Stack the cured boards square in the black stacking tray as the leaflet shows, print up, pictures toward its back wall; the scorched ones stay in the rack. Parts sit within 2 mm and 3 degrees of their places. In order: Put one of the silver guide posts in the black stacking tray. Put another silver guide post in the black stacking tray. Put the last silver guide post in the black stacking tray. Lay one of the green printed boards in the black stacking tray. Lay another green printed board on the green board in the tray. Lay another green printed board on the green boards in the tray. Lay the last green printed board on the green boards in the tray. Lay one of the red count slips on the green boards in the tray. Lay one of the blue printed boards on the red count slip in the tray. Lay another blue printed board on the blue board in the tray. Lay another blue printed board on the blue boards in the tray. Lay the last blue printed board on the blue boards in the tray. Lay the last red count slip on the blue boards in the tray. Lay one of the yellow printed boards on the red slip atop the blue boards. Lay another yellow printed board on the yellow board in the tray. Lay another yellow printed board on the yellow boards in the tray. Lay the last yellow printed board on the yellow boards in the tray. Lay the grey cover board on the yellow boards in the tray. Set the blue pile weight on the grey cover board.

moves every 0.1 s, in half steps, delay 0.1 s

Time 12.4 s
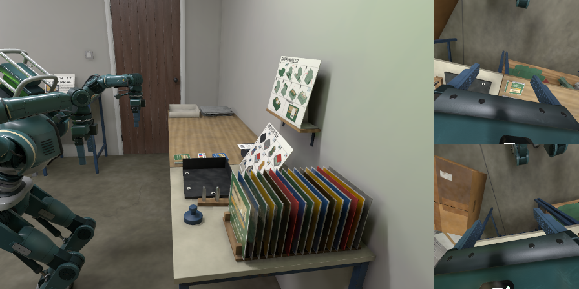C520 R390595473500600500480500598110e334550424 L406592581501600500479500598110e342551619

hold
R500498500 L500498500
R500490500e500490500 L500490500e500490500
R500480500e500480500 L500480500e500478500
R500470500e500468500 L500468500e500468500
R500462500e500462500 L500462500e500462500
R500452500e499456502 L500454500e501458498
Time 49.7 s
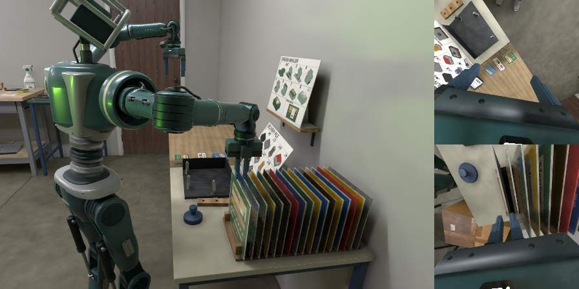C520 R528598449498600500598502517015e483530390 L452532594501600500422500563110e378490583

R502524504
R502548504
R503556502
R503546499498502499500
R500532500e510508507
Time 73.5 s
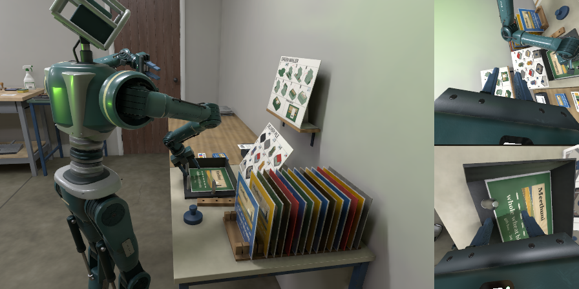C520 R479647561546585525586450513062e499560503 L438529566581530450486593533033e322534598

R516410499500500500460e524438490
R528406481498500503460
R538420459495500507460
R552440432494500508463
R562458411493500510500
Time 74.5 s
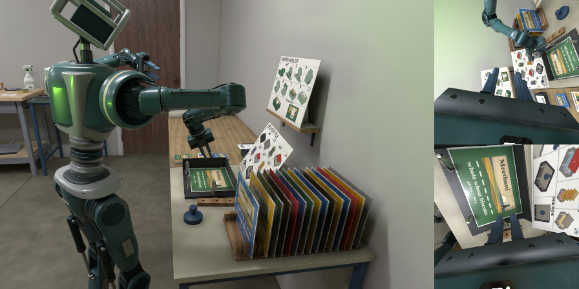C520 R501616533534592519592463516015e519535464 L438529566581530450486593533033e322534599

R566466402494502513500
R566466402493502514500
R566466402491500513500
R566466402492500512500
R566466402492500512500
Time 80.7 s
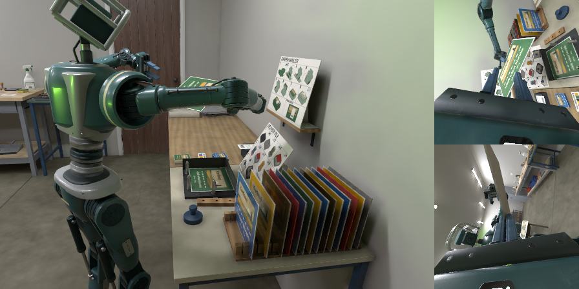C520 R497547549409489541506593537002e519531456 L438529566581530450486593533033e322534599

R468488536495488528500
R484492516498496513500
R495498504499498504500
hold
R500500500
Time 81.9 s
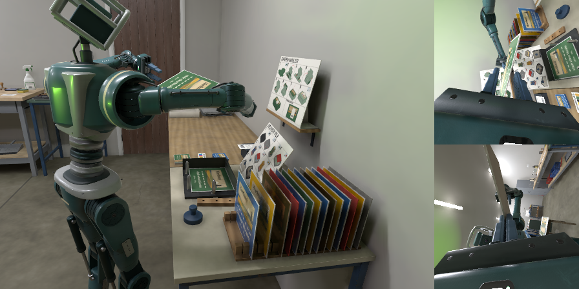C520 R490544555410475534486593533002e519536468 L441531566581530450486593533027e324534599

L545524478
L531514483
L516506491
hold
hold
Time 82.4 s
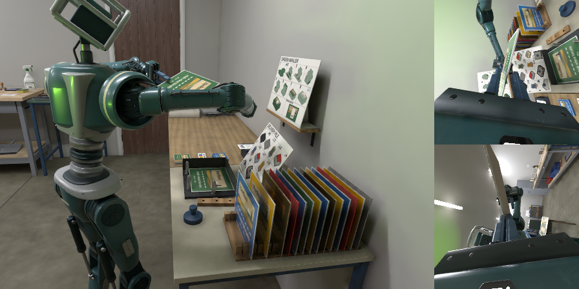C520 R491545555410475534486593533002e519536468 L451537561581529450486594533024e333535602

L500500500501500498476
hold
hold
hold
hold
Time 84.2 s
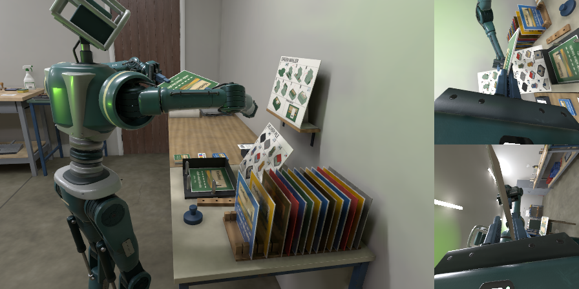C520 R493545555410475535486593533024e519536468 L451537562582529450487593533002e333534602

R581528449510512490491 L534534487497488515500
R567526427524528473500 L555552480496480524500
R548522407535544456500 L571568471494474533500
R537520394540554445500 L579578467497472537500e616372476
R534520392543556442500e466494321 L580580468495470538500e635364452
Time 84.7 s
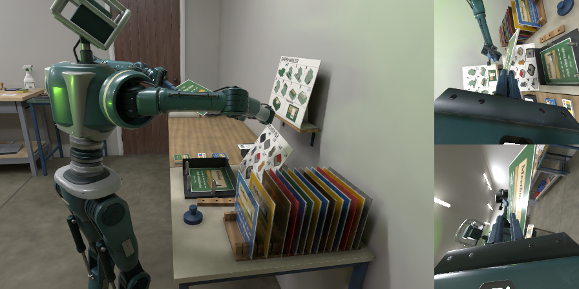C520 R510551540414484548510588546015e520537452 L461548558582541460467591526002e345523603

R535522393541552441500 L578582471495468538500e641390437
R537530397533542442500 L577582473495468538500e643438438
R541542402520528443500 L580582473495468538500e638482442
R545558410504510445500 L583580472495468538500e632510443
R552576414488492448500 L582580469495468538500e627530440
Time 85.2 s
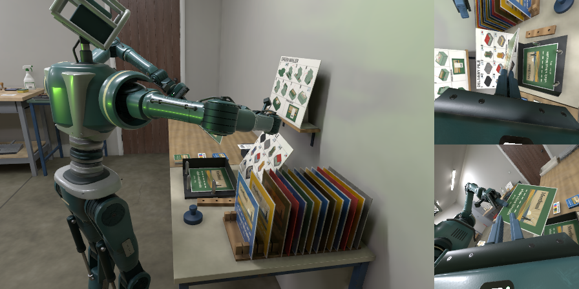C520 R519559512437503578569550553015e507539413 L482569549571567478433574509002e381501589

R555584417475482449500 L576580468495470535500e615542439
R557588421467480450500 L567580471496474531500
R566582422461484451500 L546574479497482522500
R576570421454490454500 L524562487
R588552422446498455500 L505542496499496502500
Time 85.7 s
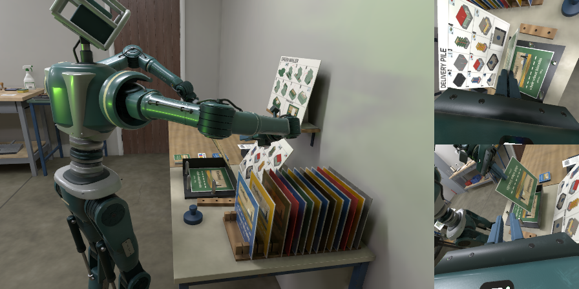C520 R534580491441547566580525554015e506539412 L500590542552585490415551488002e409513575

R598534422440510456500 L498520499
R608520421436518456500
R616512420433524456500
R617506423433526456500
R610508425436526458500e519478540
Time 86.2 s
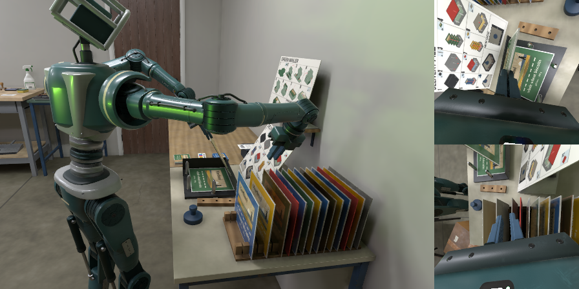C520 R560589470473591532592515535015e509537416 L501595542551585491415550486002e411516574

R587522441451520466500
R549544468472512481500
R518550488487506491500
R506528499
hold
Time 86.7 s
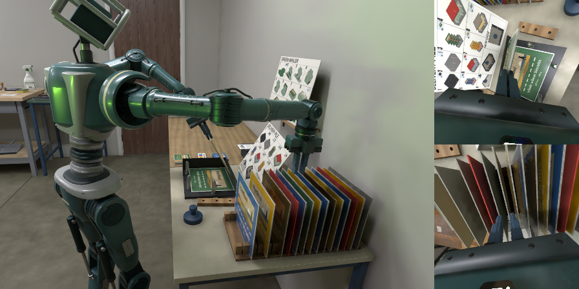C520 R578596457498600500598502518015e512535423 L501595542551585490415550486002e411516574

R499500502
hold
hold
hold
L502510501
L504524501
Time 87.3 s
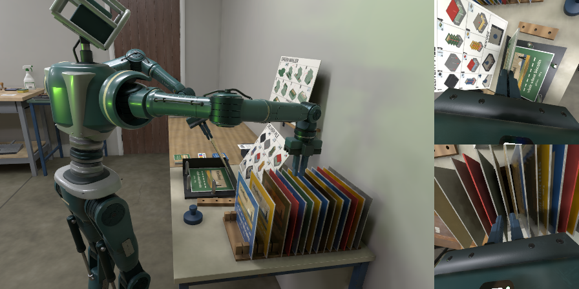C520 R578597458499600499598501517015e512535423 L501595542551585490415550486002e411516574

L509548501
R500504500 L512566501
R500526500 L512564504501502498500e512558504
R497548501 L512550508
R499554502 L509532511
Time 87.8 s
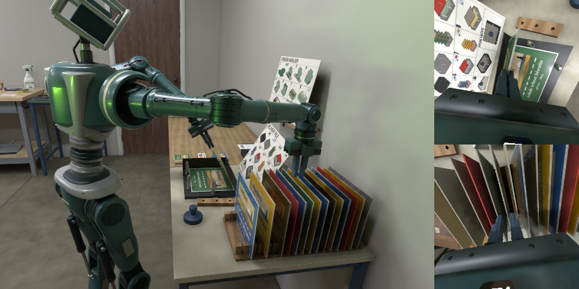C520 R578599458499600500598501517015e513536423 L503608542551585490415550487002e414525573

R500546500 L508520510
R501532498 L506510509
R498520499 L504506505
R499510502
hold
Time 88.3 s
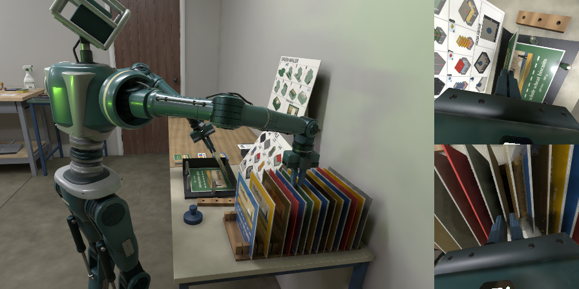C520 R578610458499600499598502517015e513538424 L505613545552585491415550487002e415531574

hold
R500498500500500500485 L499500502498500499522
hold
R500500500 L500500500
hold
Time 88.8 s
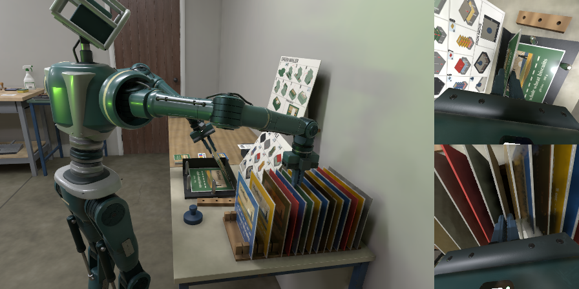C520 R577610458498600499598502517003e513538424 L505613545552585490415550486015e415531574

L498502499500500500513
L478518497e490510515
L460534494500500500516e485516521
L452546491e486520520
L457548492500500500515e486530520
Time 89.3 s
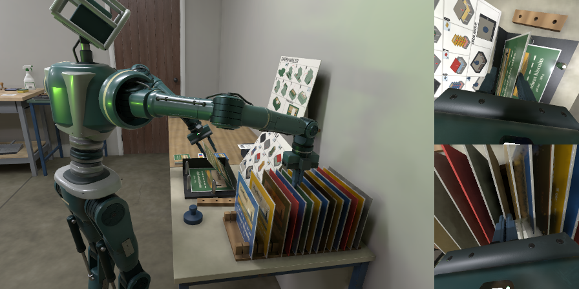C520 R577610458498600499598502517002e513538425 L501617544552585490415550486046e413533576

L463548494e484534520
L469550496500500500504
L471554497
L472554495
L476554496
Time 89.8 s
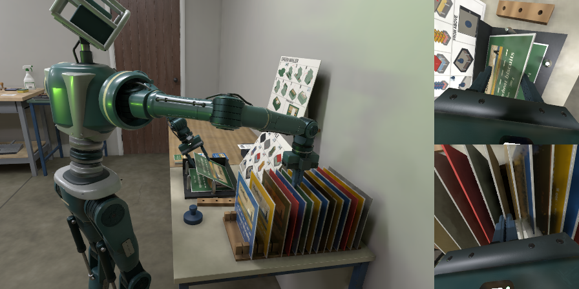C520 R577610458498600499598502517002e513538425 L491630543552585490415551486062e410541580

L479552495
L484548499
L488544499
L491536499
L492528497
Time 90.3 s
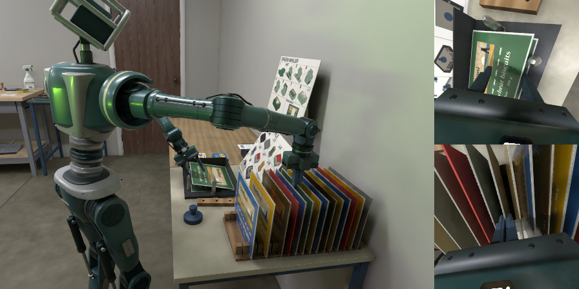C520 R577610458498600499598502517002e513538425 L486643542552585490415551486062e408552581

L491514499
L487504498
L482498497
L481500496e492494509
Le499498502
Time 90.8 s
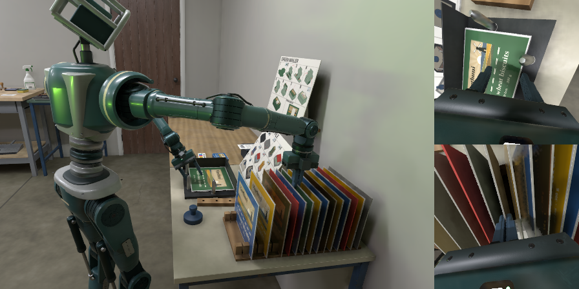C520 R577610458498600499598502517002e513538425 L483647541552585490415551486062e406555582

L497500498
hold
hold
R503484499 L502482501
R503464499502500501500 L506460502
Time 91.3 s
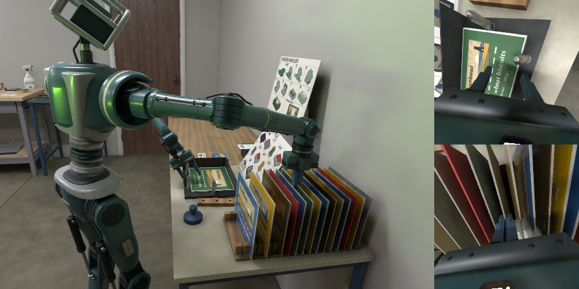C520 R577610458498600499598502517002e513538425 L482647541552585490415551486062e406555582

R503436502 L510426502
R503412502500500500500 L509400504500502500471
R504390501 L499380509494504498500e482402522
R504376501 L483376515491506496500e462396530
R504370501e503462517 L467376519486510493500e439400538
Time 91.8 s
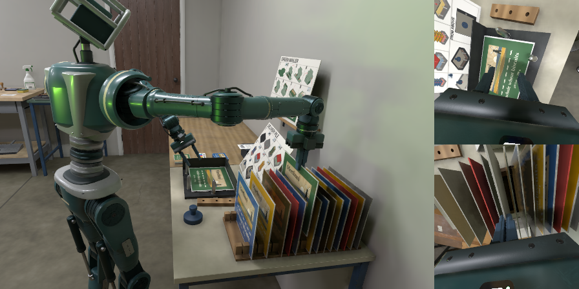C520 R578589458498600500598502517002e513534423 L483623542553584487415551487045e404539586

R503370502499500502500 L459378520484512491500e423408537
R503372502 L458378522484512489500e414418533
R502378508500500500500 L456378521484512489500
R488408535507502497500 L455378522486514485500
R469444569512504494500 L453378526488516479500
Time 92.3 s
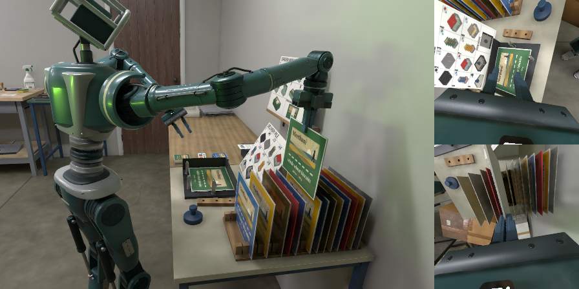C520 R579556459497600501598503517002e514524430 L472591547558576471419557488033e384516595

R453474596517506490500 L449380528492520473500
R444490612522506489500 L448380530496522468500
R440498619524506490500 L445384530500522466500
R438500620523506492500 L444384532505522462500e385542508
R437498619522508496500 L441388537511524456500e389542499
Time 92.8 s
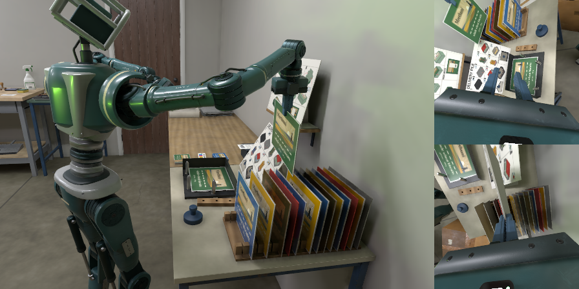C520 R566551485507598517599491512002e513524427 L458559555570558457436577499033e352521603

R435496618523508506500 L437392539520524450500
R431496620520508524500e511480544 L433398541528524446500
R430496619518510541500e515474566 L435408540529522447500
R427492620516510562500 L449430535524518458500
R424490620515510573500 L467454523517512473500
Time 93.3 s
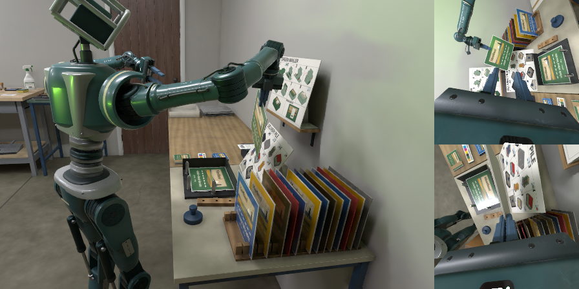C520 R548549516490594533600509503002e515521435 L441533564580534452476593527033e327532600

R420486615515508581500 L486478513509506487500
R415484609515506583500
R405486595518502586500
R395490578520496587500e510552546 L500502500
R383492560523488586500e507564525
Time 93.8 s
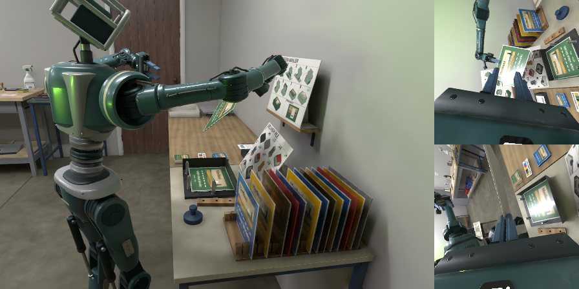C520 R525546543432558545567574505002e518525458 L438529566581530450486593533033e322534598

R379492545526484586500e505574511
R377496537527484587500e501584506
R392496530525484580500
R418498521521488561500
R448498512514492539500
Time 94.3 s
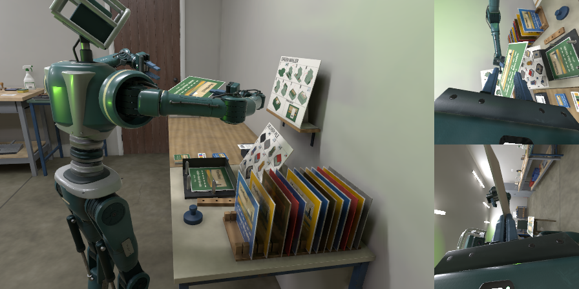C520 R496544554408487538499596529002e519544463 L438529566581530450485593533033e322534598

R474498506506496519500
hold
hold
hold
hold
L514514497499500497500
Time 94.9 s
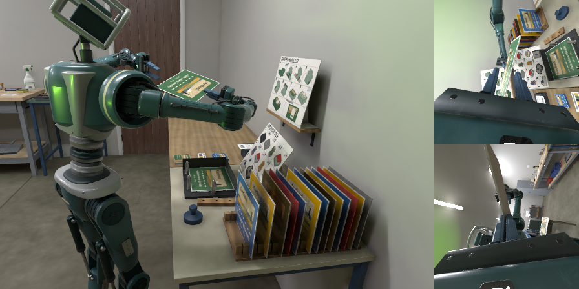C520 R491544555410475535486593533002e518550465 L438529566581530450485593533033e322534598

L531526494499500497491
R500500500501500503500 L546534486
L553530480
L544524479
L531514483
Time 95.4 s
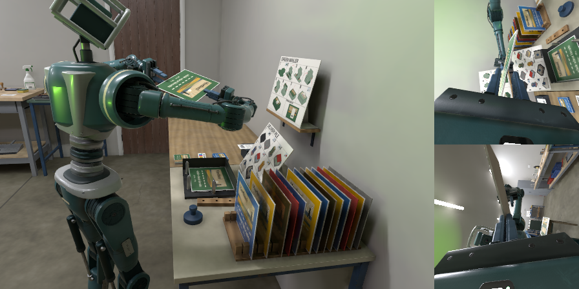C520 R491544555410474535486593533002e518550465 L448535563581529450487593533024e329535601

hold
R500500500 L504500498
L500500500
L500500500500500500476
hold
hold
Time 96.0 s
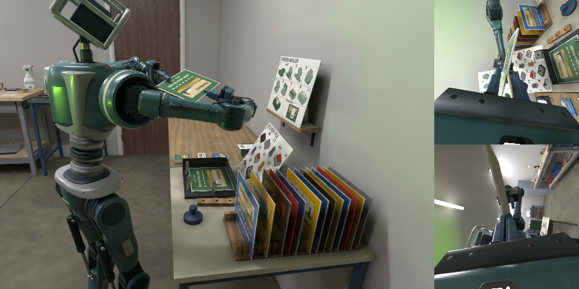C520 R491544555410474535486593533002e518550465 L451536562582529450487594533020e334535603

hold
hold
hold
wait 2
R500498500500500500522
hold
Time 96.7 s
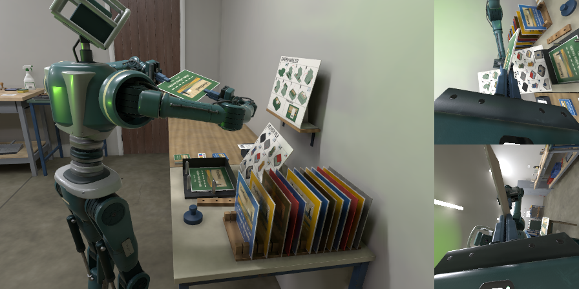C520 R491544555410474535486593533002e518550465 L451536562582529450486593533002e334535603

hold
hold
hold
hold
R509504497
R524508490
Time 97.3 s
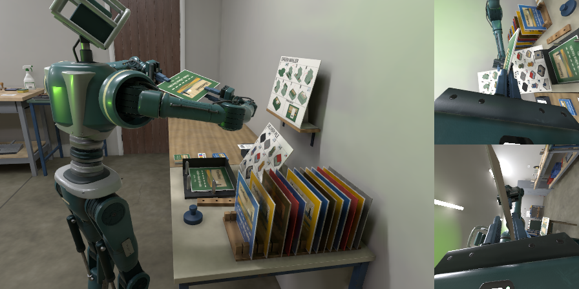C520 R491544555410474535486593533024e518550465 L451537562582529450486593533002e334535603

R552516478 L507504497499498502500
R583526465499500497500 L516514494498496506500
R595536444499502484491 L535532485498488513500e531466504
R584544422496504463500e508474464 L556554478497480525500e558434504
R570548403496506446500 L571570471496474531500e588406495
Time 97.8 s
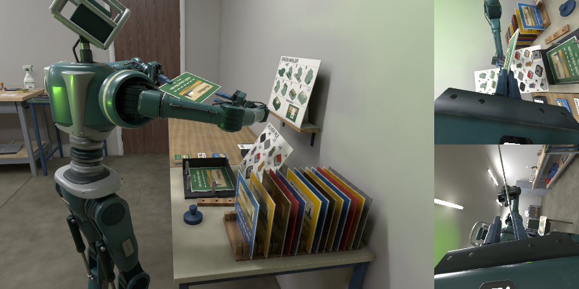C520 R506549548409478535490594533021e518551464 L454540561582533453480593531002e337532603

R564550394496506436500 L579578467495472535500e611382480
R564554391493504432500 L580582468495470538500e631376459
R565552389491502433500 L582584469495468538500e641400444
R567552389488500433500 L582584469495468538500e643442441
R566550390487500435500 L580582468495468538500
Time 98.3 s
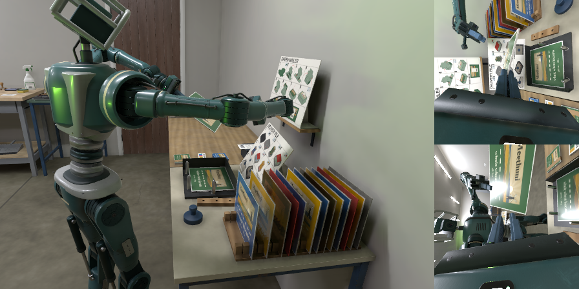C520 R524563521413530540542587527015e519541445 L475560552577557471446582518002e367506596

R569550390486498436500 L580580468495468538500
R570550388483496437500 L582580467495468538500
R571548386479494439500 L576580468495470535500
R573546385476494440500 L568582469496472531500
R573544385475494441500 L549576475497480522500
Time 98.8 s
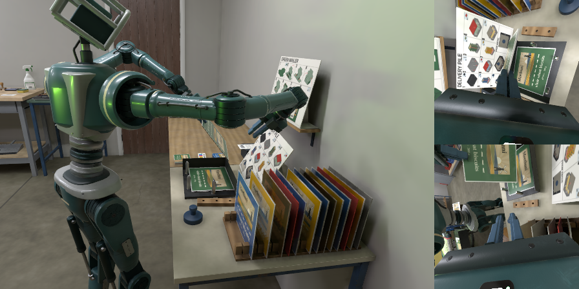C520 R542576492444577531583553519015e515537427 L496581544559580487419559495002e400509581

R574542383471492443500 L525562485498490510500
R573542385469492447500 L507542497
R572542389469492450500 L499520502
R556552412475494459500
R531566448485496475500
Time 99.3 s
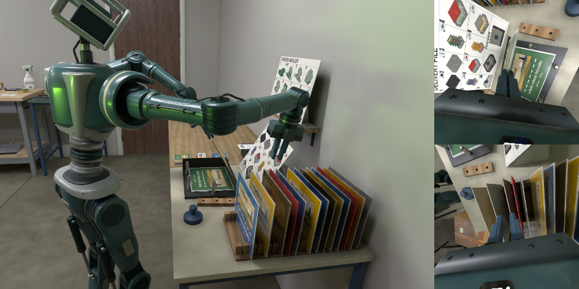C520 R561587462487599507598512516015e508538414 L502595541552585490415550486002e411518575

R511560481
R503532495
hold
hold
hold
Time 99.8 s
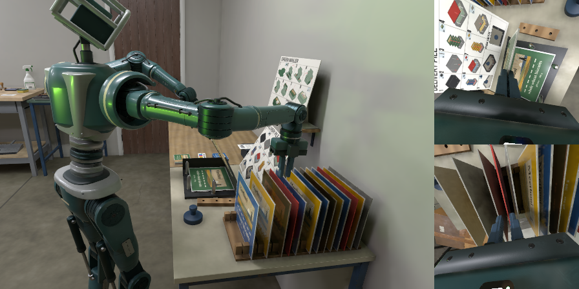C520 R565598455498600500598502518015e506539411 L502595541552585490415550486002e411518575

hold
L502510501
L503526499e510508492
L506550502
R500504500498500499500 L508564503502500501500e516542494
R501526503 L508564506e514558500
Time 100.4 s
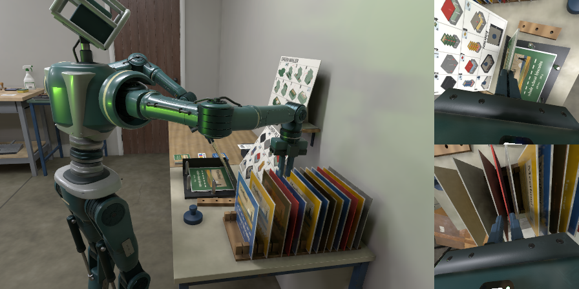C520 R565598455498600500598502517015e506539411 L503602541551585490415550486002e413520574

R502546504 L510548510e509546501
R502552501 L509530511e507532500
R500544500 L508518510e502520501
R498532499 L504510508
R500520500 L504504505
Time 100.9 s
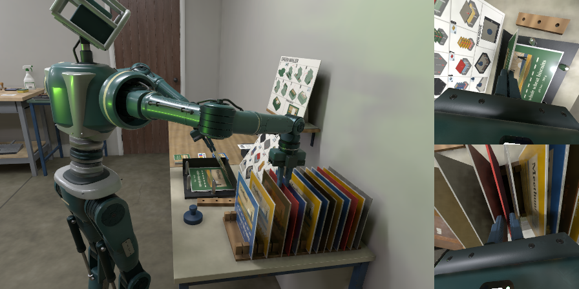C520 R565608456498600499598502517015e507540412 L505612544551586491414550487002e415531574

L502502504
hold
R500500500 L502500501501500498500
R500500500500502500485 L500498500501500498522
hold
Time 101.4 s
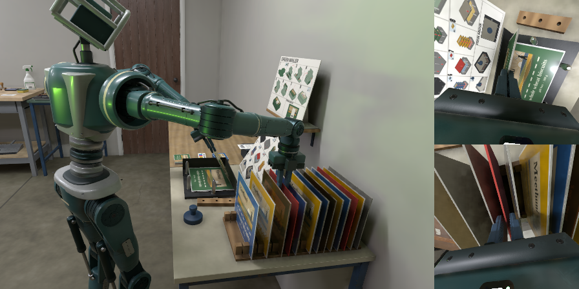C520 R565610456498600500598502517015e507540412 L505612544551586491414550486003e415532574

L500500500
hold
L497504501500500500513
L479518495
R500500500501500498500 L460536494500500500516e485514521
